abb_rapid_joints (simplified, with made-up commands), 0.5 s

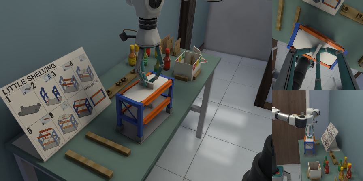R joints 83 35 -84 101 -97 91 -17, 477 -51 182, -3 3 -100, -12 -99 -3, 5, tips 0 -13 199, 5 5 198, -4 5 198. Torso joints 308. Base. Camera 125 614 636, 43 -72 -55, -86 -51 0
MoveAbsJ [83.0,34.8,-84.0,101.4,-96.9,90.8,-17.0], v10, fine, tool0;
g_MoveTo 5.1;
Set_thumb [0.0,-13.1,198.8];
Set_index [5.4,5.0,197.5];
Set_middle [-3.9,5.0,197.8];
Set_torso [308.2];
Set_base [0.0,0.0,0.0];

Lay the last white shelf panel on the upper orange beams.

MoveAbsJ [82.6,35.3,-84.0,102.2,-97.6,90.0,-16.9], v10, fine, tool0;
g_MoveTo 3.7;
Set_thumb [0.0,-13.2,198.8];
Set_index [5.9,5.1,198.0];
Set_middle [-4.5,5.0,198.3];
Set_base [0.0,-0.2,0.0];
